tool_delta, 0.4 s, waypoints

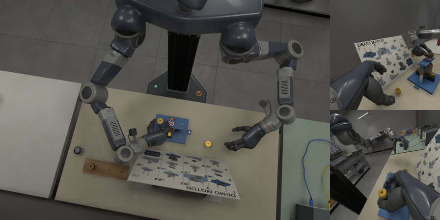R -29 1001 227, 13 57 81, 99 0 -16, 23, tips 15 20 125, 15 73 126, 6 43 74, -9 40 66, -21 39 59. L 285 998 158, -62 78 5, 48 32 82, 72, tips 15 -3 125, 23 -90 125, 6 -90 126, -10 -41 66, -21 -39 60. Base. Camera 2010, -1 96 27, 100 1 0

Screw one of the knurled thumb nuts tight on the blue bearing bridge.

R500500500500500500492t500505500i500494500m500500500r500500500l500500500 L500500500t500501500m500500500r500500500l500500500 B500500500
